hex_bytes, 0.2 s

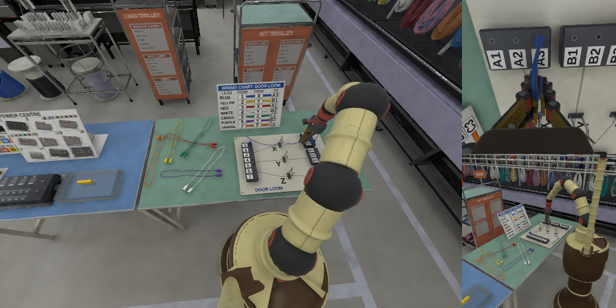R 448 829 623, -14 99 -1, 9 0 -100, 1. Base. Head -13 57. Camera 895, 0 84 54, 100 0 0

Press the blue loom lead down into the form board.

8617DD7E4800800800FFF800800800800800
